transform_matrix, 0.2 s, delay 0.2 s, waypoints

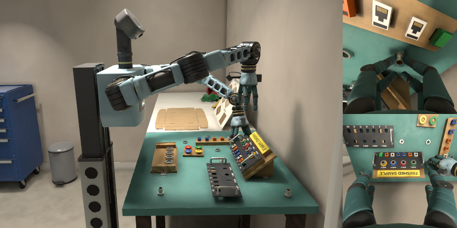R 565 -70 277, 0 0 -100, 0 100 0, 112, tips 19 -66 131, 19 66 131, -19 66 131, -19 -66 131. L 591 116 34, 9 -29 -95, 95 31 -1, 11, tips 19 13 131, 19 -14 131, -19 -12 130, -19 10 130. Base. Camera 283 -1267 561, -3 97 -26, 100 2 -3
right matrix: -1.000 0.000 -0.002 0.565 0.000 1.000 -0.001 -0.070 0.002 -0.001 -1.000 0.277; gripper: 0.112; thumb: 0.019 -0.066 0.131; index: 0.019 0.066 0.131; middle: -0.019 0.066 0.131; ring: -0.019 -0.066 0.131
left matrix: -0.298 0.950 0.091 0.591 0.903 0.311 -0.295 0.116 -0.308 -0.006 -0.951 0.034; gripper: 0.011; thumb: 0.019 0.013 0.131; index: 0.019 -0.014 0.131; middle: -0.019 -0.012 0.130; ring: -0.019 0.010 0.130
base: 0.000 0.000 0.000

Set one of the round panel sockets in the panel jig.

right matrix: -1.000 0.000 -0.001 0.566 0.000 1.000 -0.001 -0.069 0.001 -0.001 -1.000 0.277
left matrix: -0.236 0.969 0.075 0.583 0.921 0.247 -0.301 0.115 -0.310 -0.002 -0.951 0.045; gripper: 0.000; thumb: 0.019 0.001 0.126; index: 0.019 0.003 0.123; middle: -0.019 0.004 0.123; ring: -0.019 -0.005 0.123
